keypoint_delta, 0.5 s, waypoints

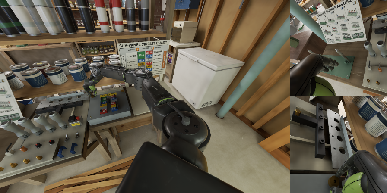R -381 445 546, -1 100 -3, -98 0 21, 10, tips 14 29 124, 15 64 126, 6 45 70, -10 42 62, -22 41 56. L -548 211 59, 0 100 0, 88 0 -48, 96, tips 15 12 123, 21 -106 124, 4 -106 125, -13 -107 122, -28 -104 102. Base. Head -61 40. Camera 1357, 0 64 76, 100 0 0

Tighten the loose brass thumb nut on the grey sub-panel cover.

R499500499495500500504500498t487502500i514499500m500500500r500500500l500500500 L500500499 B500500500
